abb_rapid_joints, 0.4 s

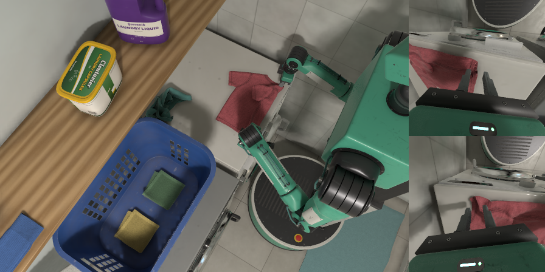R joints -11 8 2 121 8 -104 -11, 388 -292 60, 10 -1 -100, -23 97 -3, 28. L joints -5 2 -24 114 15 -95 21, 401 38 57, 10 -34 -93, 11 94 -33, 29. Torso joints 843. Base. Camera 293 577 1403, 19 -31 -93, -87 -49 -2
T_ROB_R: MoveAbsJ [-11.3,7.5,1.8,121.4,7.6,-104.4,-11.3], vmax, fine, tool0;
T_ROB_R: g_MoveTo 28.3;
T_ROB_L: MoveAbsJ [-5.3,1.5,-23.6,114.1,15.2,-94.6,21.5], vmax, fine, tool0;
T_ROB_L: g_MoveTo 29.3;
Set_torso [842.6];
Set_base [0.0,0.0,0.0];

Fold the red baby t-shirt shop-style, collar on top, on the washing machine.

T_ROB_R: MoveAbsJ [-8.4,2.9,4.5,124.3,3.6,-108.8,-3.7], vmax, fine, tool0;
T_ROB_R: g_MoveTo 28.2;
T_ROB_L: MoveAbsJ [0.5,4.6,-27.7,116.8,14.5,-102.4,16.5], vmax, fine, tool0;
Set_torso [841.5];
Set_base [0.0,-0.2,0.0];
